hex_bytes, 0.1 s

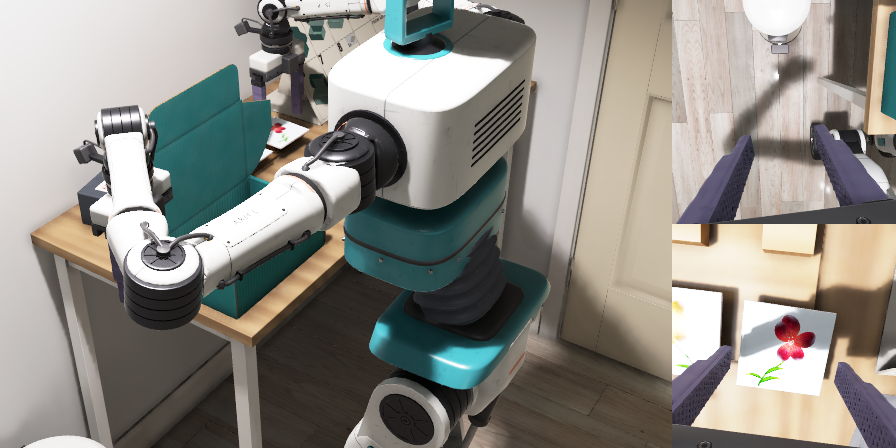R -123 1035 1894, 1 100 -1, 60 0 80, 108. L -288 908 1158, 0 100 0, 45 1 89, 64. Base. Camera 1106, 0 57 82, 100 0 0

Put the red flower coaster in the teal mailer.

80F8038058008008002838008008008008008007FD800800800
